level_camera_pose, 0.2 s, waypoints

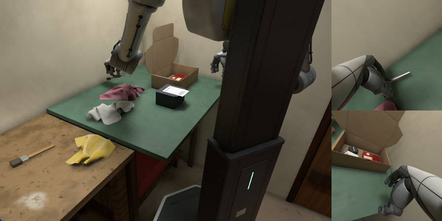R 311 437 1202, 0 100 0, -44 0 90, 63, tips 12 11 134, 25 90 135, 7 90 135, -11 91 132. L -292 498 1251, 0 100 0, 86 0 -51, 0, tips 18 -41 122, 19 -60 124, 7 -48 70, -11 -45 61. Base. Camera 1350, 1 50 87, 100 -3 0
R578609550500600500456500590063t500500500i500500500m500500500r500500500 L427624563500600500586500449000t500500500i500500500m500500500r500500500 B500500500

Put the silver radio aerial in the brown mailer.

L427625563500600500586500448001t500495498i500504498r500500501
